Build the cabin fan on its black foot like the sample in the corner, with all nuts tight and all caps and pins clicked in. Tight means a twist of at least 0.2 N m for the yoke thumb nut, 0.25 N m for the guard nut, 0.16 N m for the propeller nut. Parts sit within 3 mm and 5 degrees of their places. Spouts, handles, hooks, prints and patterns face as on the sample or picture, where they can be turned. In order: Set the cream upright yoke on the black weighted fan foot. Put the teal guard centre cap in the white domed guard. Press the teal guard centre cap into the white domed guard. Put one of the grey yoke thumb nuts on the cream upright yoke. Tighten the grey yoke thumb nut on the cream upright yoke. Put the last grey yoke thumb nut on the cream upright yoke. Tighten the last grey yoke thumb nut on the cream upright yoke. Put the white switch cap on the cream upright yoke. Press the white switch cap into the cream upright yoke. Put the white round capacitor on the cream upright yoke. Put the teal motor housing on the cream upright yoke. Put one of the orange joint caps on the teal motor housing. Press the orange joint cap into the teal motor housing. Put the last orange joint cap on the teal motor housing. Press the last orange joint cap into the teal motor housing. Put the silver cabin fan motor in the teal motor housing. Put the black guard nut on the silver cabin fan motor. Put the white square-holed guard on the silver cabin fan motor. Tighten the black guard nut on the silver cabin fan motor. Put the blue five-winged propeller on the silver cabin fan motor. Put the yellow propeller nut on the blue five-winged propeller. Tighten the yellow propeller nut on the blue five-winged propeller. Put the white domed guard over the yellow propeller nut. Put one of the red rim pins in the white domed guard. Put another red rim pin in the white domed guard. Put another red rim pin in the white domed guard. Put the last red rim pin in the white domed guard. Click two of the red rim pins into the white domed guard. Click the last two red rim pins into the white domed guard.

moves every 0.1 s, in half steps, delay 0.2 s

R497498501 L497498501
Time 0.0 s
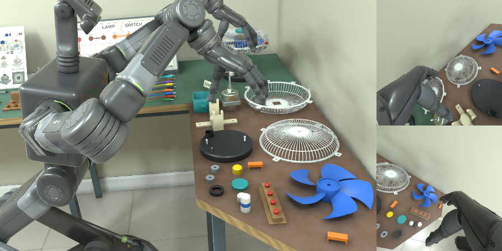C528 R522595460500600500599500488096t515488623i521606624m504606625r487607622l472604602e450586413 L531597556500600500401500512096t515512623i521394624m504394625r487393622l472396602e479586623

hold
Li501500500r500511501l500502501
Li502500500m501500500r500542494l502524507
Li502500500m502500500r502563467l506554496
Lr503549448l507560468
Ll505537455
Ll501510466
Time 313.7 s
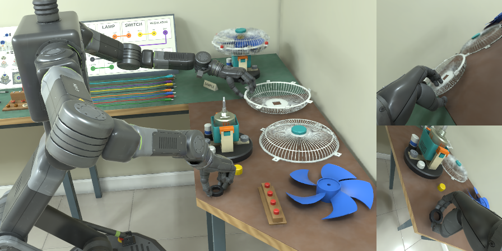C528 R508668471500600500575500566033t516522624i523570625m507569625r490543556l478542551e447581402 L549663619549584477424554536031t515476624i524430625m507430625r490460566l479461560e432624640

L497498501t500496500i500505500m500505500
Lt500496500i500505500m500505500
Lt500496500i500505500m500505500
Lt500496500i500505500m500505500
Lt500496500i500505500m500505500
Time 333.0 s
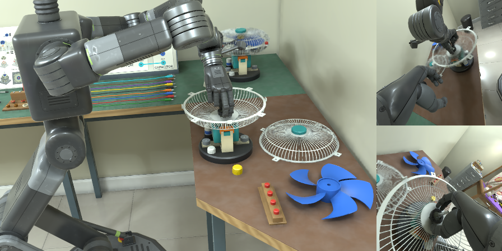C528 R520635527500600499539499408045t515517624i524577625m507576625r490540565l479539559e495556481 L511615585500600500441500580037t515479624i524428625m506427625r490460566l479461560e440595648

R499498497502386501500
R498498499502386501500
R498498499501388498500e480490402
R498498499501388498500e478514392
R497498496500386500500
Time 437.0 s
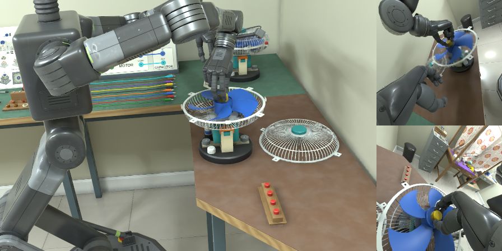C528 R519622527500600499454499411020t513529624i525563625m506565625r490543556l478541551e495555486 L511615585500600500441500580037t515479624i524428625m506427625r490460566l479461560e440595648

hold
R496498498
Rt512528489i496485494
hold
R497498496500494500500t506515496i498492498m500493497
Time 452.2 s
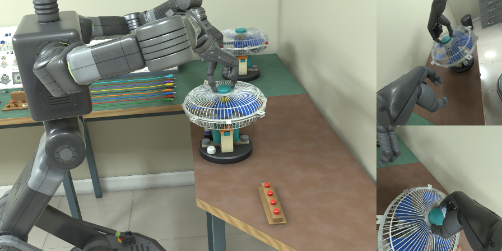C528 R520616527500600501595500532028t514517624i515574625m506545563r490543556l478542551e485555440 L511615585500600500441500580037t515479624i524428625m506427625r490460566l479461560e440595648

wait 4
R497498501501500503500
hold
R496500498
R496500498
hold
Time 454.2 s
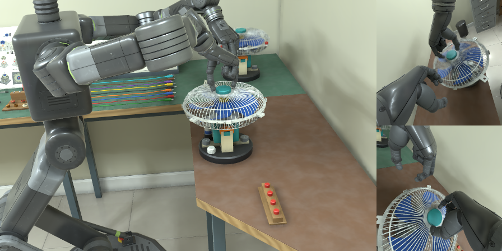C528 R520613526498600501595501532036t514511624i515581625m506544565r490542557l478541552e484554439 L525610558500600500451500587039t515480624i524426625m506426625r490460566l479461560e461590623

R501494494m500501504r500500503l500500503 L515528467e511506472
Rm500501503r500500502l500500502 L503526488499502497500
Rr500500502 L496514503
Rr500500502
Rl501500501
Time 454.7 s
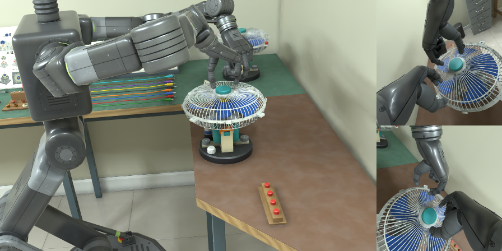C528 R521612524498600502595501532037t515511624i515583625m506544574r490541563l478540558e483554437 L530616547500600500456500590039t515480624i524426625m506425625r490460566l479461560e464591616

Rr500499501
Rr500499501
Rr500499501
hold
R498496504
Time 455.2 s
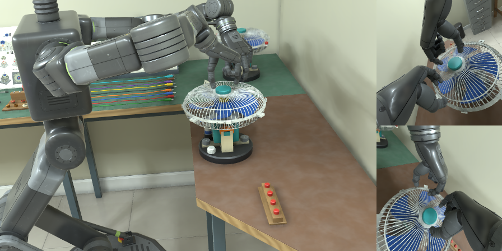C528 R521612524498600502595501532037t515511624i515583625m506544574r490540566l479540559e483554437 L530616547500600500455500590039t515480624i524426625m506425625r490460566l479461560e464591616

L496496503
hold
L498498504
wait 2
Rt500499500i501501500m500500501
Rt500495501i502507501m499501512
Rt500487501i505515501m498513534
Rt500481499i506518499m499544546
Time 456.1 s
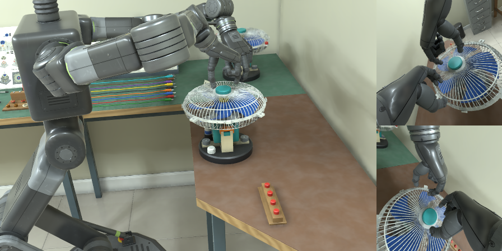C528 R521611524498600502595501532038t515510624i515584625m506544575r490540566l479540559e483554437 L530616547500600500455500590039t515480624i524426625m506425625r490460566l479461560e464591616

Rt500483498i507514498m501557535
Ri504508498m502546514
Rm501524501
hold
Rm500503500
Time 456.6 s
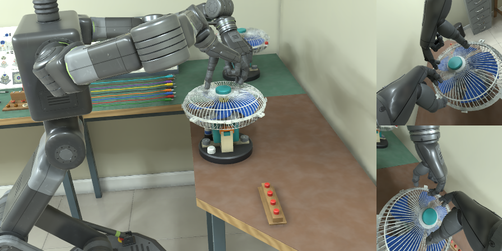C528 R521611524498600502595501532096t515488623i523605625m506601626r490540566l479540559e483554437 L530616548500600500455500590039t515480624i524426625m506425625r490460566l479461560e464591616

hold
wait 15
R502498492t500508501i500497500m500496500
R507498477501502498500t500514501i500492500m500491500
R516500452t500515501i501490500m500488500
R524500432500502496500t500513500i501493499m500488500
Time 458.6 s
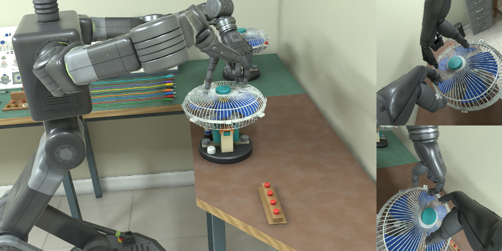C528 R522612522499600502595501532090t515496624i523599626m506602625r490540566l479540559e482554435 L530616548500600500455500590039t515480624i524426625m506425625r490460566l479461560e464591616

R532506413500504496500t500513500i500491499m500488500
R536514406500506496500t500514500i500489500m500488500
R536522404500506496500t500513500i500488500m500488500e452534437
R536530406500504496500t500511500i500488500m500488500e452528446
R534538410500504496500t500509500i500488500m500488500e454532452
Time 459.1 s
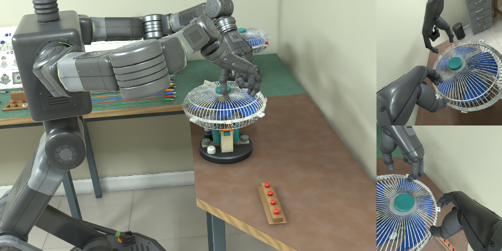C528 R530615499502600502596497528050t515517624i524582626m506582625r490540566l479540559e471562420 L530616547500600500455500590039t515480624i524426625m506425625r490460566l479461560e464591616

R532548413500506496500t500506500i500489500m500488500
R529560421500506496500t500502499i500498499m500498499
R527568429500504496500t500499500i500498500m500499500
R522580440500504496500t500499500i500499500m500499500
R517588450500504496500t500504500i500496500m500496500r500500499
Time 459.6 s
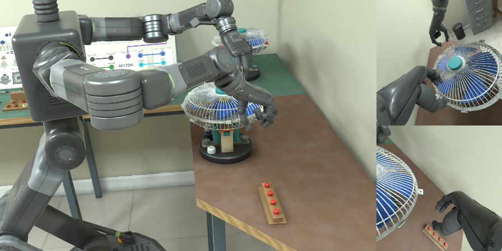C528 R538629477506600502597494525030t515525624i524570625m506570625r490540566l479540559e461571410 L530616547500600500455500590039t515480624i524426625m506425625r490460566l479461560e464591616

R511596463501506494500t500502500i500498500m500497500r500501500
R508598473501506494500t500503500i500498500
R504592486500504496500t500499500i500500501r500500501
R501582494500504496500i500500501e520520514
R498560499t500499500i500500499e518512513
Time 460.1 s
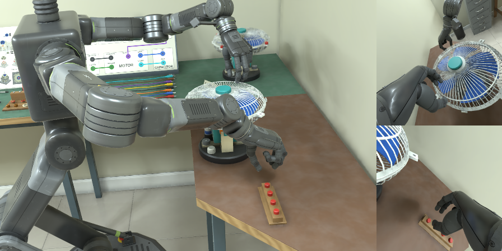C528 R542654468509600502597490521024t515527624i524567626m506567625r490541566l479540559e461578410 L530616547500600500455500590039t515480624i524426625m506425625r490460566l479461560e464591616

R497536501i500500499
R497514501500500500500
hold
hold
hold
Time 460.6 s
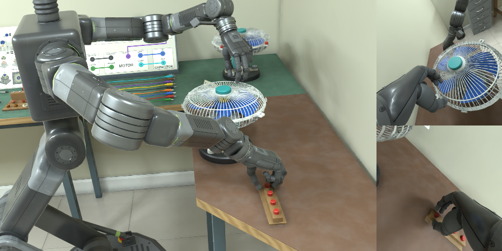C528 R542664467510599502598489519025t515526624i524567625m506567625r490540566l479540559e464580412 L530616547500600500455500590039t515480624i524426625m506425625r490460566l479461560e464591616

hold
R499496502
R500494500
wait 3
R499498502t500504500i500496500m500495500
hold
Rt500504500i500496500m500495500
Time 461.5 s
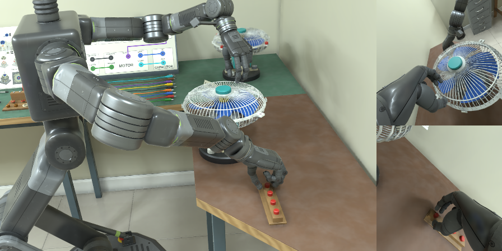C528 R542664467510599502598489519023t515527624i524566625m506566625r490540566l479540559e464580412 L530616547500600500455500590039t515480624i524426625m506425625r490460566l479461560e464591616

Rt500504500i500496500m500495500
Ri500496500m500495500
Rt500504500i500496500m500495500
Rt500504500i500496500m500495500
Rt500504500i500496500m500495500
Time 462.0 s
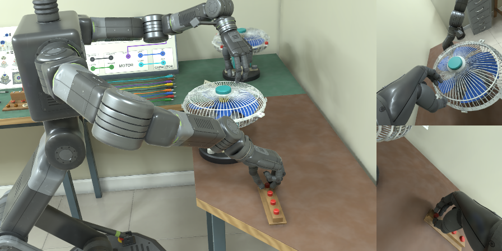C528 R542664467510599502598489519010t515533624i524559625m506557625r490540566l479540559e464580412 L530616547500600500455500590039t515480624i524426625m506425625r490460566l479461560e464591616

Rt500499500i500499500m500497500
Rt500505498i499498499m500498498r500500499
Rt501511496i499496498m500497497r500500497l500500498
Rt501512496m500496497
Rt501509498m500497499r500500497l501500497
